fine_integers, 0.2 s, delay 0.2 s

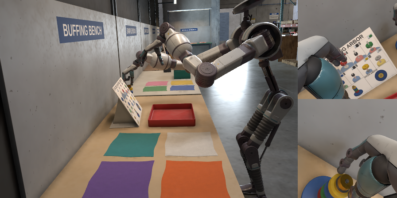R 1005 -157 178, 0 -1 -100, 100 1 0, 6, tips 0 40 153, 43 78 155, 9 55 88. L 776 151 376, 0 0 -100, -100 0 0, 119, tips 22 14 152, 30 -130 154, 6 -130 154. Base. Camera 614 2005 586, 10 -96 -24, -99 -9 -5
100548,-15742,17758,22087,22254,-138,648,-4,3969,15318,4347,7844,15486,880,5470,8750,77631,15061,37556,-22212,22197,27,11900,2155,1358,15193,2990,-12960,15360,581,-13013,15447,0,0,0

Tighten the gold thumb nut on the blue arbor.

100548,-15742,17763,22089,22252,-136,0,947,4811,15345,3752,6958,15331,879,5460,8677,77631,15062,37562,-22212,22197,26,11900,2155,1357,15193,2990,-12960,15359,581,-13013,15447,-9,-7,-1
